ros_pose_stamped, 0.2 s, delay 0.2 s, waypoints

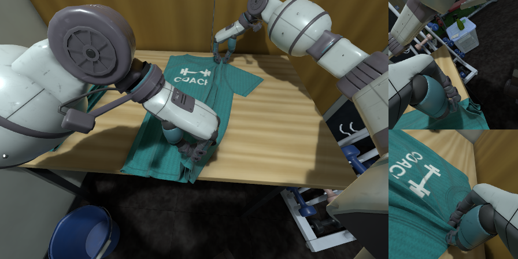R 825 -532 22, 4 -3 -100, 70 72 1, 2, tips 22 45 154, 30 70 154, 6 65 156. L 400 -124 108, 0 0 -100, 56 83 0, 0, tips 19 -51 152, 30 -64 155, 6 -59 152. Base. Head -30 52. Camera 243 -37 420, 53 -31 -79, -50 -87 0
right_pose: {position: {x: 0.8251, y: -0.5322, z: 0.0216}, orientation: {x: 0.375, y: 0.927, z: -0.007, w: 0.025}}
right_gripper: {position: 0.0022}
right_thumb: {thumb_x: 0.0217, thumb_y: 0.0448, thumb_z: 0.1537}
right_index: {index_x: 0.0305, index_y: 0.0701, index_z: 0.1541}
right_middle: {middle_x: 0.0060, middle_y: 0.0647, middle_z: 0.1556}
left_pose: {position: {x: 0.4004, y: -0.1235, z: 0.1081}, orientation: {x: -0.295, y: -0.956, z: 0.002, w: 0.000}}
left_gripper: {position: 0.0000}
left_thumb: {thumb_x: 0.0186, thumb_y: -0.0509, thumb_z: 0.1525}
left_index: {index_x: 0.0305, index_y: -0.0643, index_z: 0.1555}
left_middle: {middle_x: 0.0061, middle_y: -0.0588, middle_z: 0.1518}
base: {forward: 0.0000, left: 0.0000, turn_left: 0.000}
head: {pan: -0.525, tilt: 0.906}

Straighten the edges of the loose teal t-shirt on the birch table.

right_pose: {position: {x: 0.8343, y: -0.5284, z: 0.0395}, orientation: {x: 0.378, y: 0.926, z: -0.010, w: 0.023}}
right_gripper: {position: 0.0000}
right_thumb: {thumb_x: 0.0227, thumb_y: 0.0632, thumb_z: 0.1477}
right_index: {index_x: 0.0299, index_y: 0.0604, index_z: 0.1504}
right_middle: {middle_x: 0.0064, middle_y: 0.0573, middle_z: 0.1518}
left_pose: {position: {x: 0.4009, y: -0.1234, z: 0.1079}, orientation: {x: -0.295, y: -0.956, z: 0.005, w: -0.002}}
left_gripper: {position: 0.0002}
left_thumb: {thumb_x: 0.0257, thumb_y: -0.0807, thumb_z: 0.1381}
left_index: {index_x: 0.0279, index_y: -0.0394, index_z: 0.1438}
left_middle: {middle_x: 0.0067, middle_y: -0.0541, middle_z: 0.1486}
base: {forward: -0.0002, left: -0.0005, turn_left: -0.001}
head: {pan: -0.517, tilt: 0.907}
